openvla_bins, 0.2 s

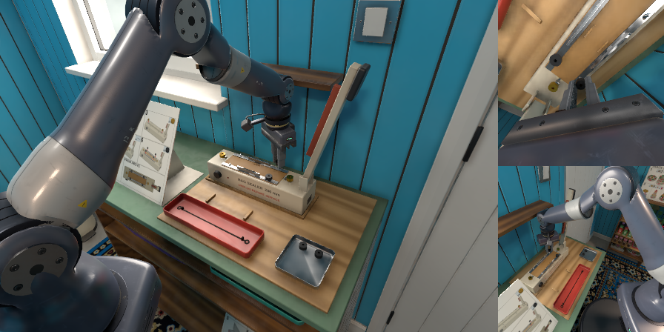R 87 -16 835, 9 78 62, -45 -53 72, 18. Base. Camera 600, -6 -81 -59

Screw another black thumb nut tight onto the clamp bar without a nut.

129 131 129 128 128 128 36 128 128 128
